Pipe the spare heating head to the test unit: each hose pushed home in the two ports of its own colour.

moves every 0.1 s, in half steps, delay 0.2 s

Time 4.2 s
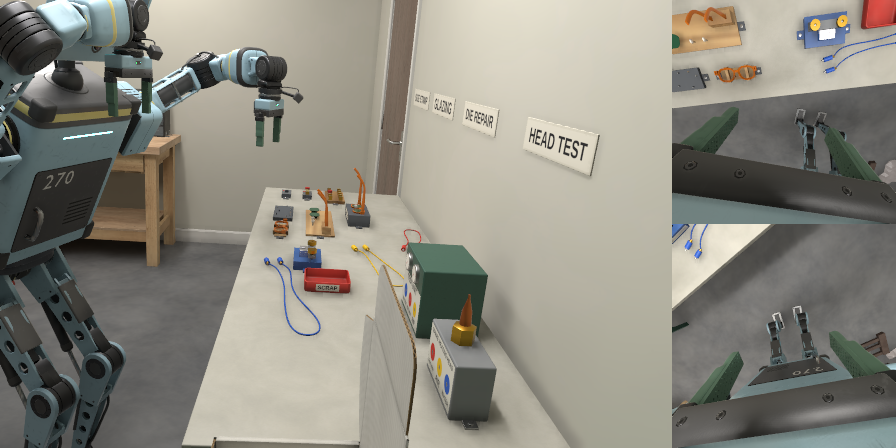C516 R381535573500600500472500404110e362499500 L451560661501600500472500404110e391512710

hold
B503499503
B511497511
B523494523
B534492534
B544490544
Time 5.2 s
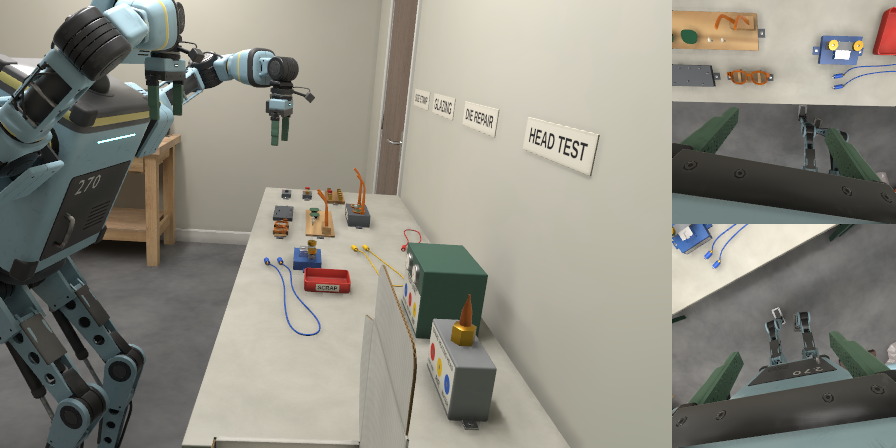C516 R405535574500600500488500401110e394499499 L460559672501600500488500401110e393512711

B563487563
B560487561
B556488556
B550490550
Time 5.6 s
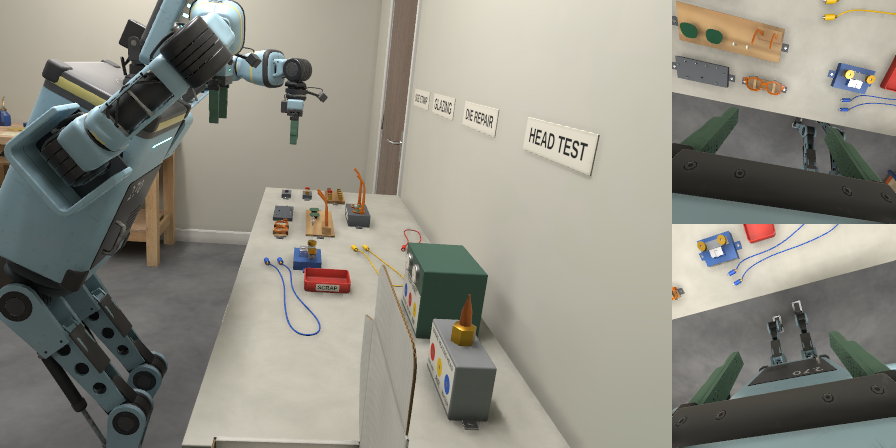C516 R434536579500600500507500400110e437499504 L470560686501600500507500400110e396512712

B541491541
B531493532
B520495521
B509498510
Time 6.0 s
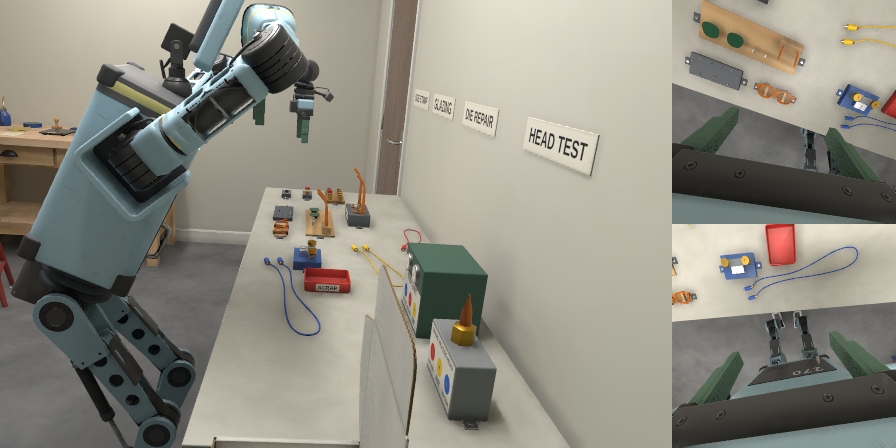C516 R455536588500600500521500402110e470499514 L475560699501600500521500402110e398512713

hold
hold
hold
hold
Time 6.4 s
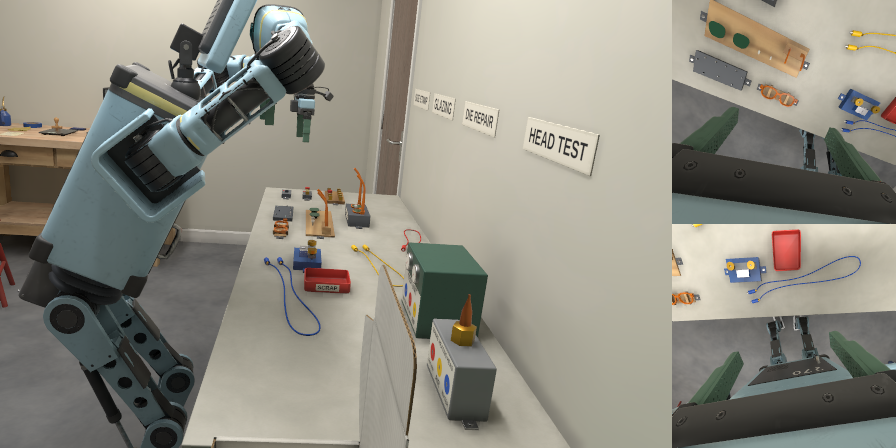C516 R457535590500600500524500403110e478499518 L474560701501600500524500403110e398512714

hold
hold
hold
R506524508500492497460
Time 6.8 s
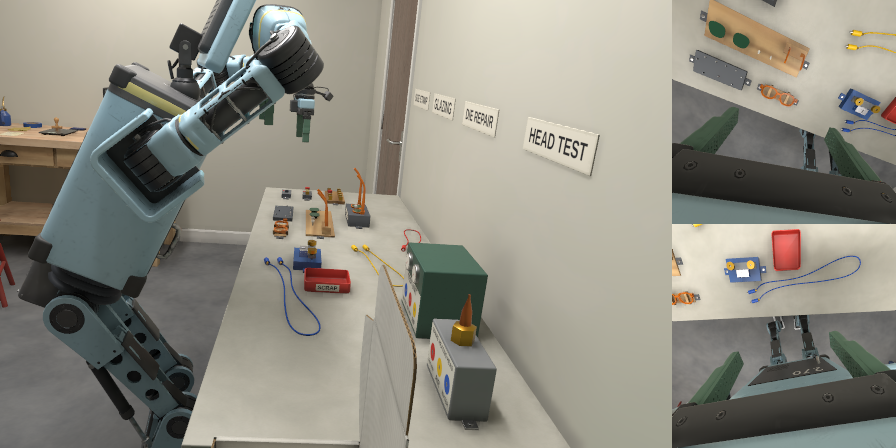C516 R457536590500600500524500403110e478499518 L474560701501600501524500403110e398512714

R515552516502482494460
R525582526503468490460
R528602532506454487500e534550519
R527608533509446487500e534554513
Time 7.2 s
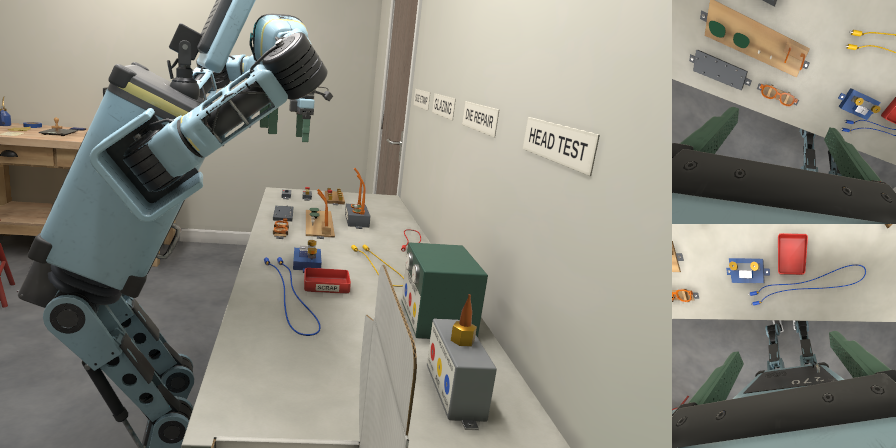C516 R459543592503600501533500406110e480501519 L474560701501600501524500403110e398512714

R522604532511444484500
R518600531513442485460
R515596531513442488460
R511596530516442490463e526568494
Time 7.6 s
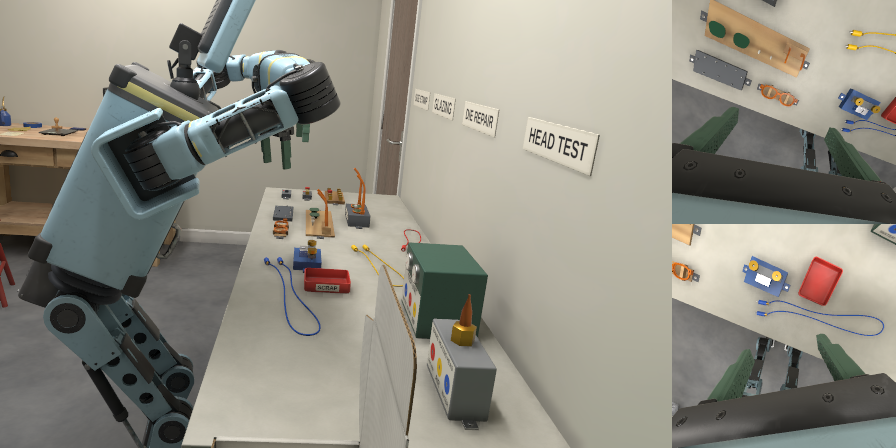C516 R465566600512599511568500426073e488513522 L474560701501600501524500403110e398512714

R502594528518442492500
R485592527518442492500
R472592526519444493500
R471598528520442496500
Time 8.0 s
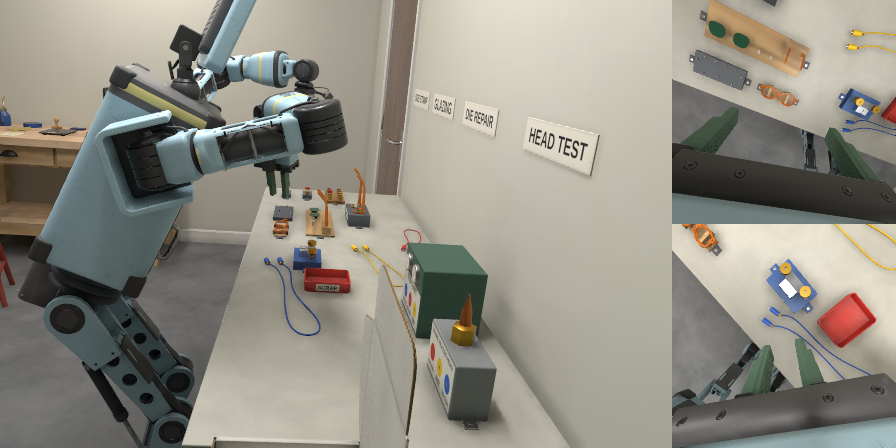C516 R467587606511595528593500462029e494529522 L474560701501600501524500403110e398512714

R477604530520442498500
R484608531517446502500e504586495
R490606531516454503500e498578499
R496584526511466502500
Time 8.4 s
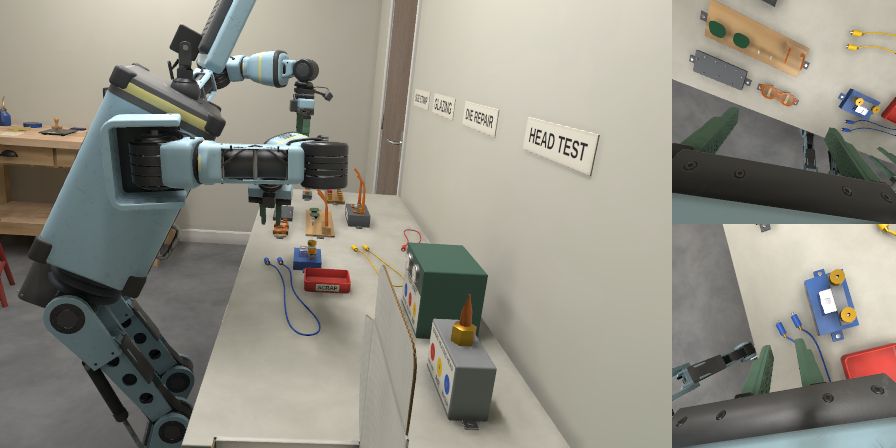C516 R461609613498590543600500505029e497548521 L474560701501600501524500403110e398512714

R498558517507480501500
R501528508503492500500
R502510501
hold
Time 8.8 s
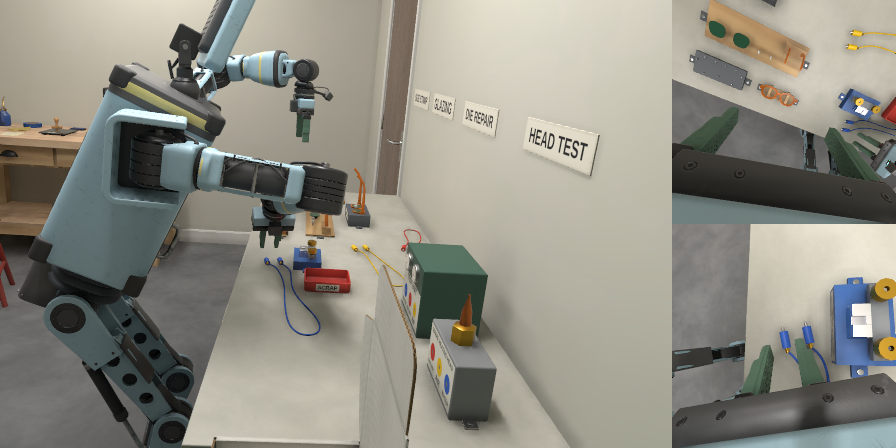C516 R460625618486587548596500527029e496561522 L474560701501600501524500403110e398512714

hold
R498518509
R493538518
R490548518500502500500
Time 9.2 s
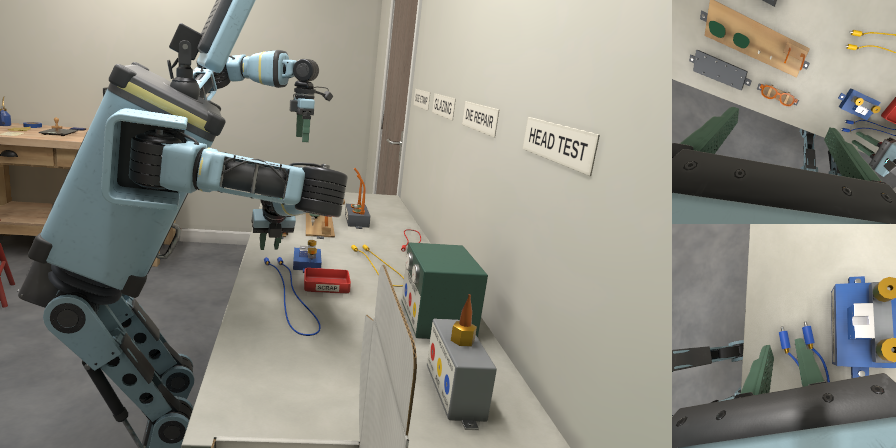C516 R460626618487587548596500527029e496562522 L474560701501600501524500403110e398512714

R494548513
R498538506
R499524502
R500512500
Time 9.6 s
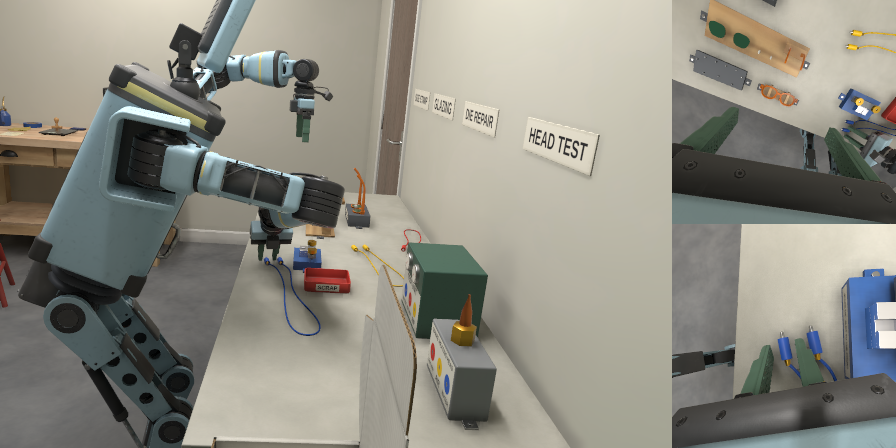C516 R459636622487587548596500526029e495569526 L474560701501600501524500403110e398512714

hold
hold
R500502500500500500471
hold
hold
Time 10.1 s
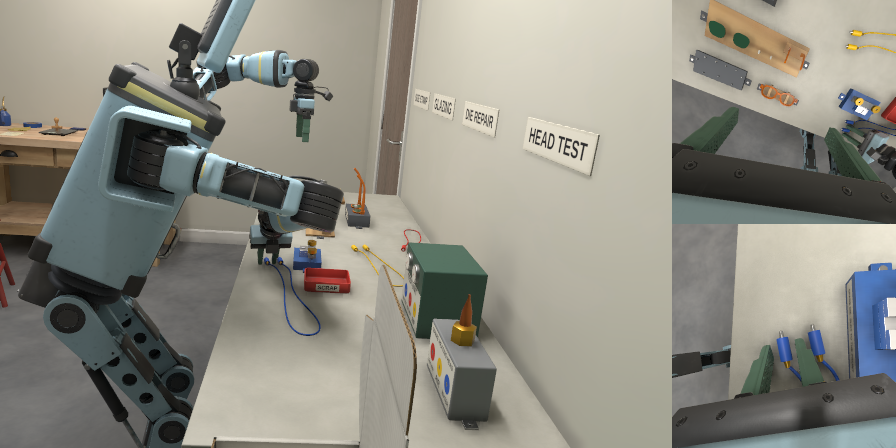C516 R459638622487587548596500526029e495571526 L474560701501600501524500403110e398512714

hold
hold
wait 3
R506476500500504500500
R510446495500508500500
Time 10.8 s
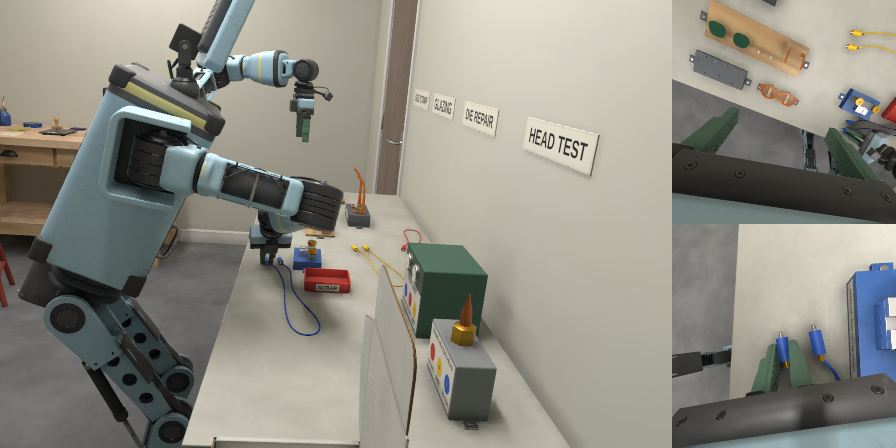C516 R459638622487587548596500526013e495571526 L474560701501600501524500403110e398512714

R523416483500520500500
R537406466500532500500
R557412449500544500500
R572432435500550500500
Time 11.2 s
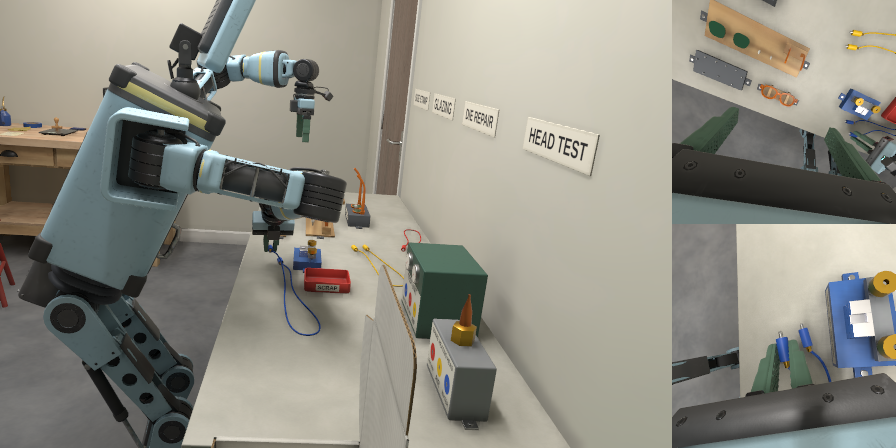C516 R462625619492587550599500515013e496565523 L474560701501600501524500403110e398512714

R584452424500556500500e493466413
R589468421500558500500e488474416
R589482421499560502500
R589490421499560502500
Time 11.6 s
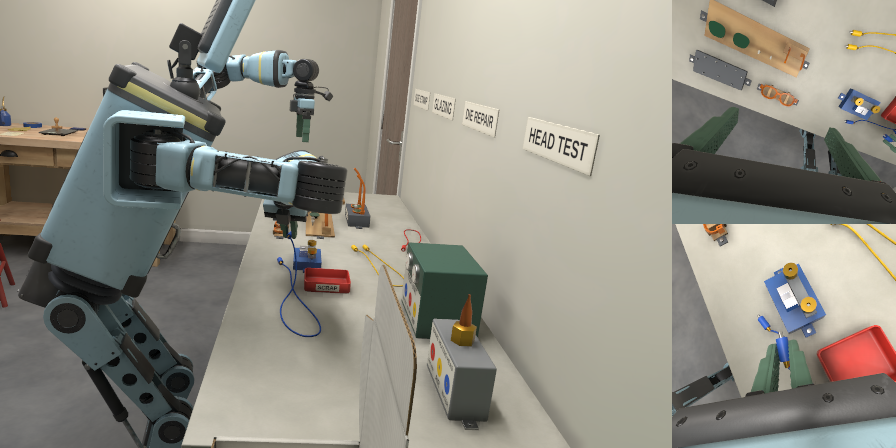C516 R478611604512586549597500476013e496556506 L474560701501600501524500403110e398512714

R588496422498560499500
R586502421498560499500
R589506421498562499500
R592506421500560500500e481500460
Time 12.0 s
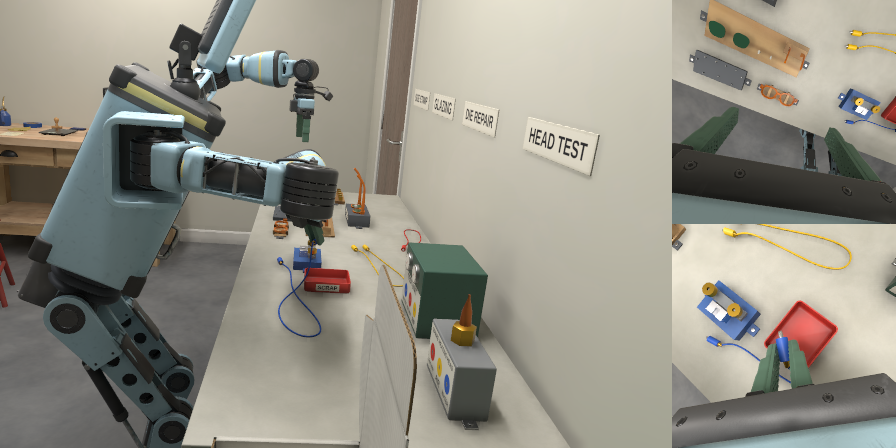C516 R497609586532587539577500436013e492554490 L474560701501600501524500403110e398512714

R593510422500560500500e485498469
R592516423498556499500
R585530431498550499500
R578540446498544499500
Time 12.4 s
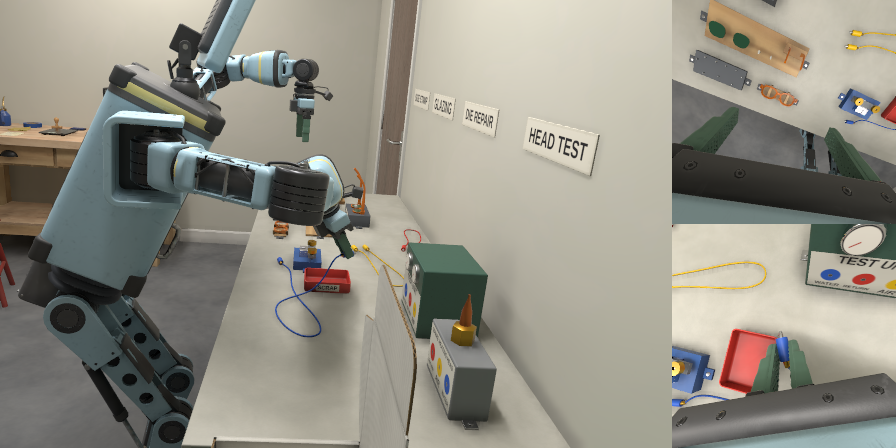C516 R517611569545587521541501409013e488555481 L474560701501600501524500403110e398512714

R563556470500536500500
R550564490500528500500
R544554501500518500500
R539534504498510499500
